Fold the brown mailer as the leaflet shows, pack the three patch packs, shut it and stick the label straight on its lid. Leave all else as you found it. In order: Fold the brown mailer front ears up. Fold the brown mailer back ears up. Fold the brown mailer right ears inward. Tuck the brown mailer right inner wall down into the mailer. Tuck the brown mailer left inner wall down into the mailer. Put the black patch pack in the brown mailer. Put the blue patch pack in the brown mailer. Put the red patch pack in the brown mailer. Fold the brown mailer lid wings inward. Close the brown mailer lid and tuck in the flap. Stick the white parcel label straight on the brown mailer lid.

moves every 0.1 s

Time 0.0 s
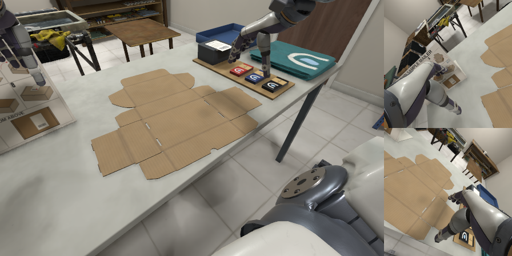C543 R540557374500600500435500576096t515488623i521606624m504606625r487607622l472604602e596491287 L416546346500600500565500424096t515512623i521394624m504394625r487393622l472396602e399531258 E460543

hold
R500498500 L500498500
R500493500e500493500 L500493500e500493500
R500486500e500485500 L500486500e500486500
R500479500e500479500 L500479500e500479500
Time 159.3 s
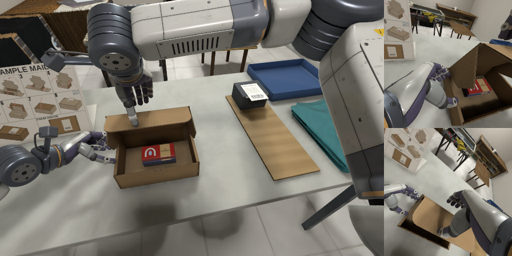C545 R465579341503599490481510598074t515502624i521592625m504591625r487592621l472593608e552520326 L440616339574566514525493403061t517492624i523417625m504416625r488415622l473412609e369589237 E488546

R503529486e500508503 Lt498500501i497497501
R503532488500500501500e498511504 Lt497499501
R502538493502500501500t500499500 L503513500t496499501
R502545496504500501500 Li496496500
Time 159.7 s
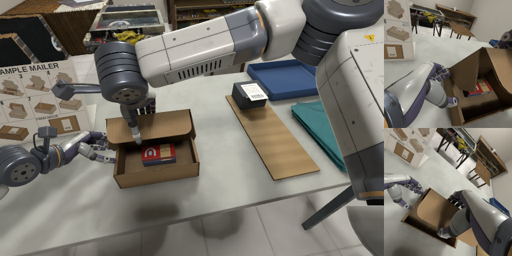C545 R466590337501600493481507598081t515500624i521596624m504596625r487594621l472593608e552523328 L439616339574566514524493403060t517492625i523417626m504416625r488415622l473412609e369589237 E488546

R500547501506500501500i500495501r501498501 Lt495500500
R499534508509500502500t500504501i500497501m501497501 Li495496500
R500527505512500502500t501506501 Lt495500499
R500523500513500502500t501505501m500498501r500499500l500499500e485506500 Lt494500499i494496499
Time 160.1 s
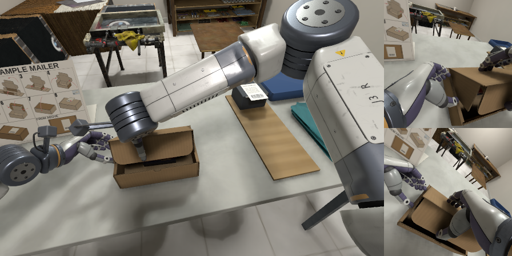C545 R466603337499600503480497598082t515496624i521592625m504593625r488592622l472593608e548530330 L439616339574566514524493403060t517491625i523416626m504416625r488415622l473412609e369589237 E488546

R501520498513501502500t500509501i500497500r500495500l500496501e485505500
R501517498509500502500t500505501i500498500m500499500r500497500l500498501e488506500
R501514498501500500500t500501500i500500501m500499500r500501500l499503499 Lt495501500i495496500
R501511498492500498500t500498500i500502500m500501500r500505500l499507498
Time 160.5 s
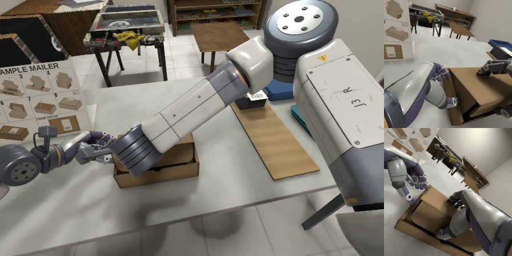C545 R466609336496598519481481596083t515495624i521592625m504593625r488589622l473589609e543531330 L440616339574565514524493403061t516491624i521415625m504416625r488415622l473412609e369589237 E488546

R501509497486501497500t500497500i500504500m500503500r500506500l499507497 Lt495501500i495496500
R501510495484500497500t500498500i500502500m500501500r500503500l500504498
R501511495485500497500t500497500i500503500m500501500r500504500l500504498 Li495496500
R501510495488500497500t500497500i500503501m500504501r500507500l500507497
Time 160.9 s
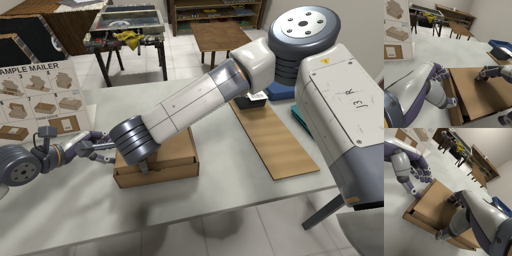C545 R467612333499600504480496598090t515493624i521597625m504599625r488595622l472595607e546534331 L440615339574565514524494403061t515491624i521416625m504416625r488415622l473412609e369589237 E488546

R501507496t500498500i500504500 Li494495500
R500504499498500500500t500500501i500503500m500501501l500503499 Lt495500500
R500503501m500498501l500501500
Rt500502501
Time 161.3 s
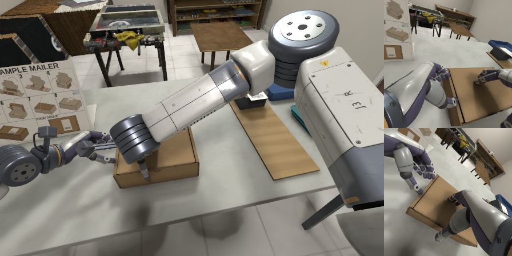C545 R467614331500600498480502598096t515491624i521602625m504605625r488601622l472601604e546535331 L440615339574565514524494403061t515491624i521416626m504416625r488415622l473412609e369589237 E488546

Rm500496501r500501500 Li495494499
Rm500495501
Ri500502499m500498500 Lt495501500m500499500r500499500
R501499503t500504501i500499500 L500512500
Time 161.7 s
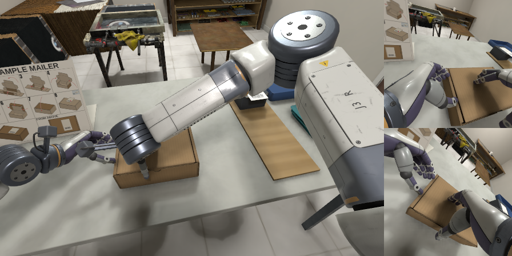C545 R467614330500600498480502598096t515492624i521602625m504605625r488602622l472600605e546535331 L440615339574565514524493403061t515491624i521415625m504415625r488415622l473412609e369589237 E488546

R502495503e502492498 L499507500t495503500i495493499m500498500r500498500l500499500
R504484504t500503501m500498501 L497495500497500502500
R507475505501500500500t500498499m500497500r500499500 L495482500498501502500t496503500i496494500m500500501r500501500l500501500
R518473510503501499500t500497499 L497473502501505504500t501500500i500498500m500501500r500501500l500501500
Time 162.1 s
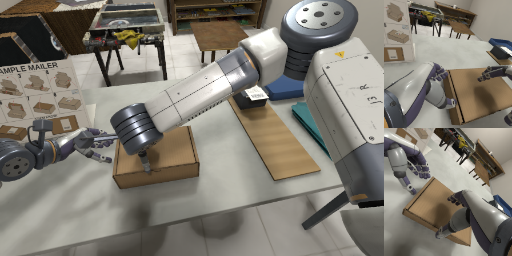C545 R470607331500600498480502598092t515494625i521601626m504602625r488602622l472600605e550530329 L439611338573567512523492403067t510494624i516410625m504413625r488414622l473412609e368587236 E488546

R530478517506501498500t500500499i500497500m500497500r500498500l500499501 L502474503504511506500t504498500i504504501m500503500r500502500l500502500
R539485524508501498500t500502500i500498500m500500501r500497500e536488496 L506481505506516508500t504497500i504505501
R542493527509501498500t500501500m500497500r500499500l500498501e537491495 L506488507506517509500t503496500i503505500m500503500r500503500l500503500
R542497528510502497500t500502500i500497500m500495500r500496500l500498501e534492494 L506493507506517510500i501504500
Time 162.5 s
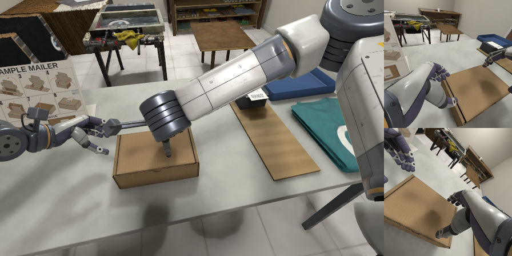C545 R485601341503600509482492598089t515495625i521599626m504599625r488599622l473598605e563525327 L440604340566575502502501400059t514490624i521415625m504417625r488416622l473415609e368585242 E488546

R542497528510502497500t500503500i500496500m500496500 L507494506506517510500t501496500i500504500m500503500r500504500l500503500
R542496527510502497500t500504500i500496500m500495500r500496500l500497501 L508495505506517509500t501498500i500501500m500501500
R543496527510502497500t500504500i500496500m500495500r500496500l500496502 L508495506506517509500t500496500i500502500m500502500r500503500l500503500
R543497528510502497500t500503500i500496500r500496500l500498501e535501490 L508496506506517509500t500499500i500501500m500501500r500502500
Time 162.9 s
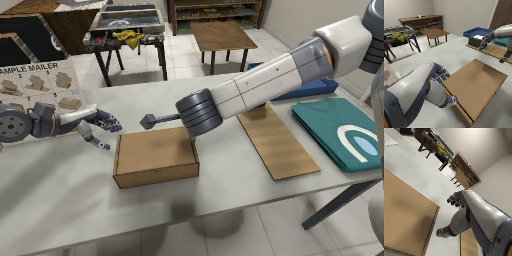C545 R502599352508597523484479596078t515500625i521593626m504593625r488594622l473595607e577525325 L443602342556583494478508403053t515487624i521418625m504419625r488420622l473418609e371585250 E488546

R542498528510501497500t500503500i500496500m500495500r500496500l500494502e535500488 L508496506506517509500t500496500i500503500r500503500l500503500
R542497528510501497500t500503500i500496500m500495500r500496500l500497501e534502487 L508496505506517509500t500501500i500501500
R542496527510502497500t500506500i500496500m500495500r500496500l500497501e537511487 L508496506506517510500t500496500i500502500m500501500r500503500l500503500
R542497527510502498500t500508500i500496500m500495500r500496500l500495501e542523486 L508496506506517510500t500498500i500502500m500502500l500501500
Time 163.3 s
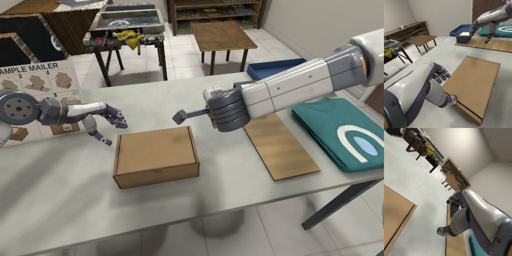C545 R519598364512593535485466593068t515505625i521588626m504587625r488589622l473591609e592526320 L446601344542590490454511412050t515485624i521420625m504420625r488423622l473421609e374584259 E488546

R543498527510502498500t500506500i500496500m500495500r500496500l500493501e541526484 L509496506506517509500t500495500i500505500m500505500r500503500l500503500
R544498528511501497500t500503500i500496500m500495500r500496500e541528481 L508495505506517509500t500496500i500505500m500505500
R543499528511501497500t500503500i500496500m500495500r500492500l500496500e534525481 L508496504506517509500t500496500i500505500m500505500r500504500l500504500
R543501528510502497500i500496500m500495500r500496500l500496500 L508496504507517509500t499500500i500501500m500501500
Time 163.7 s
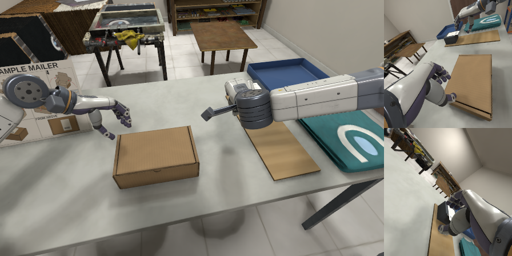C545 R537597376516586548485454587057t515510625i521583626m504581625r488583622l473583609e608537312 L448599346528595489433511426040t515480624i521426625m504425625r488426622l473425609e378583267 E488546

R543503528510502498500t500506500i500495500m500495500r500495500e527521480 L508496505506517509500t500496500i500502500m500501500r500504500l500503500
R544507529510502498500t500508500i500495500m500495500r500495500l499496500e525524480 L508496505506517509500t500501500i500501500
R546511529511501497500i500495500m500495500l499496500e520522482 L508496505506517510500t500496500i500503500m500502500r500503500l500503500
R544514528511501497500t500503500i500495500m500495500r500495500l500496500e516516485 L508496504506516509500t500496500i500505500m500505500
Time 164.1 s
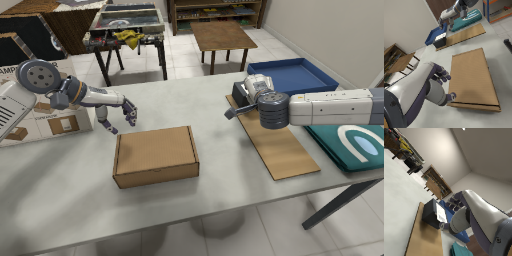C545 R555599388520578559485443580043t515518625i521577626m504575625r488577622l472578609e618545304 L451597348513599493417507445036t515478624i521427625m504426625r488430622l473428609e382580275 E488546

R542516526510501498500t500504500i500494500m500495500r500495500l500496500e513519487 L508496504506516509500t500495500i500505500m500505500r500502500l500503500
R535515523508501498500t500504500i500494500r500494500l500496500e510520490 L506498504505514507500m500505500
R530513520507501498500t500505500i500495500m500497500l500496500e506515494 L505498503504511506500t500496499i500502499m500501499r500501500
R521509514505501499500t500503499i500498499e502508498 L503498502503508504500t500499500i500501500m500502500r500501500
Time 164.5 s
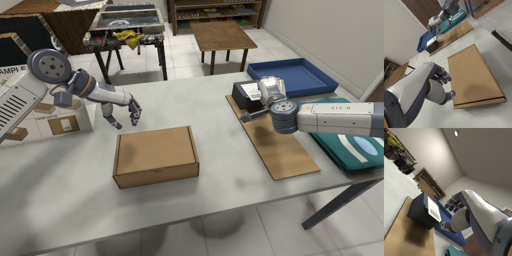C545 R569605397523570567484435574033t515522625i521570626m504570625r488571622l472573609e622552300 L453597350503600498408502462027t515473624i521432625m504431625r488432622l473430609e386578280 E488546

R514506509504501499500t500505499i500497500m500498500e501503499 L503498501502506503500t500497500i500502500m500501500
Rt500501500i500499500m499500500 L501500501501503502500t500497499
R502501501i500500501 L501500500t500501500i501500500
R500500500i500501500m500501500 Lt500502500i500499500
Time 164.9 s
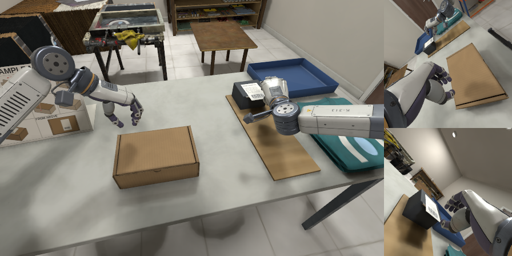C545 R572606399524569569484433573031t515524625i521570626m504570625r488571622l473572609e622553300 L454596350500600500406500465024t515472624i521433625m504432625r488432622l473430609e387577282 E488546

R500500500 Li500499500
hold
R500501501
R499505502
R498510503
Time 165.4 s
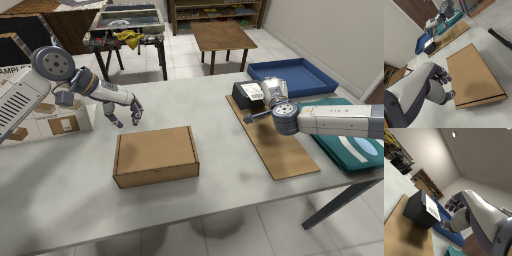C545 R571607399524569569484433573032t515523625i521570625m504570625r488571622l473572609e622553300 L454596350500600500406500465026t515474624i521433625m504432625r488432622l473430609e387577282 E488546

R498516504
R498519507500499501500
R497517512
R496512516
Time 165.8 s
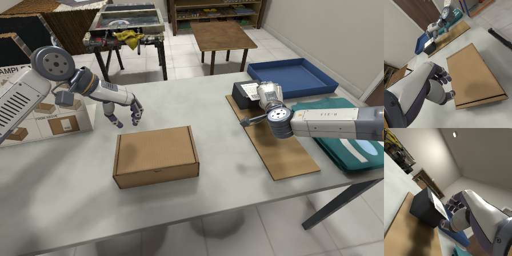C545 R570614403523569569484433572032t515523625i521570625m504570625r488571622l473572609e619556304 L454596350500600500406500465026t515474624i521433625m504432625r488432622l473430609e387577282 E488546

R495506519
R495501518e488499512
R496499514
R498499508t500503500i500499500m500499500r500497500l500498500
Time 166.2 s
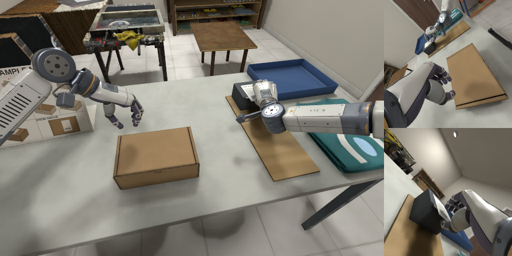C545 R569616409523569569484433572031t515523625i521570625m504570625r488571622l473572609e614557308 L454597350500600500406500465026t515474624i521433625m504432625r488432622l473430609e387577282 E488546

R500498503t500508498i500496499m500498499
R501494500t500502500i500497500m500497500r500495500l500495500
R501493497t500505499i500497500m500498500
R501493497t500499501r500497500l500498500
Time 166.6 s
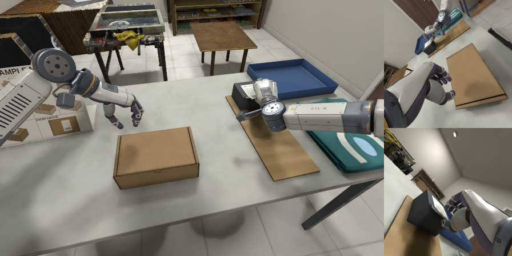C545 R569614409523569569484433572023t515529624i521566625m504568625r488566622l473568609e615556308 L454597350500600500406500465026t515474624i521433625m504432625r488432622l473430609e387577282 E488546

R501494497t500503500i500495500m500495500r500496500l500496500
R500495498t500503500r500494500l500495500
R500496498t500504500i500495500m500495500l500494500
R500496499t500504500i500495500m500495500r500494500l500494500
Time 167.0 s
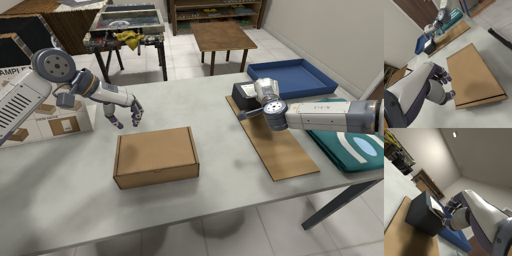C545 R569612408523569569484433572015t515532624i521561625m504562625r488560622l473562609e616556307 L454597350500600500406500465026t515474624i521433625m504432625r488432622l473430609e387577282 E488546

R500496498t500503500i500495500m500495500
R500497498t500504500i500495500m500495500r500494500l500494500
R501498498t500504500i500495500m500495500r500494499l500494500
Rt500504500i500495500m500495500r500495499l500494500
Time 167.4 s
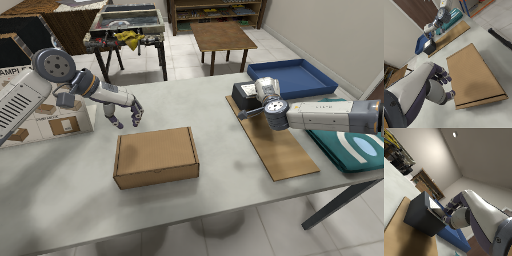C545 R569611407523569569484433572004t516536624i521555626m504556625r488553622l472555610e616555306 L454597350500600500406500465026t515474624i521433625m504432625r488432622l473430609e387577282 E488546

Rt499504500i500494500m500495500
R500499500t499504500m500495500
R500495499t500504500
R500490498t500505500
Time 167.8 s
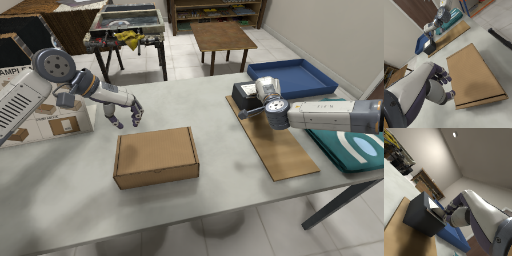C545 R569609407523569569484433572000t515538625i521552626m504552626r488551621l473553610e617555306 L454597350500600500406500465026t515474624i521433625m504432625r488432622l473430609e387577282 E488546

R501484497t501507498i500494498m500498499r500495500l500496500
R501478495t501513495i499490496m500496497e506489493 Le499500500
R502472492t501517493i499487495m500495497
R502469490i499489496
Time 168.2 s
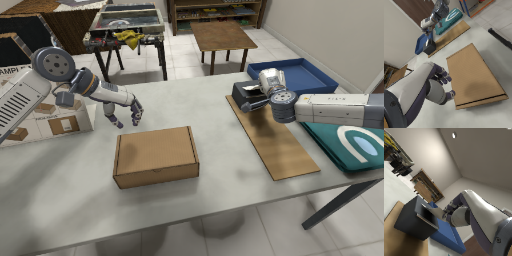C545 R570600405523569569484433572000t515540624i522550626m504552625r488547621l473549610e619551303 L454597350500600500406500465026t515474624i521433625m504432625r488432622l473430609e387576282 E488546

R502469490t502517493m501494497
R502473491 L500500500
R502481493
R501489496
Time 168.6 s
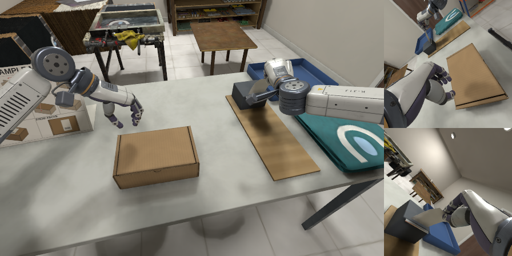C545 R570590401523569569484433572000t515540624i522549625m505551625r488547621l473549610e623548298 L454597350500600500406500465026t515474624i521433625m504432625r488432622l473430609e387576282 E488546

R500495499
hold
hold
hold
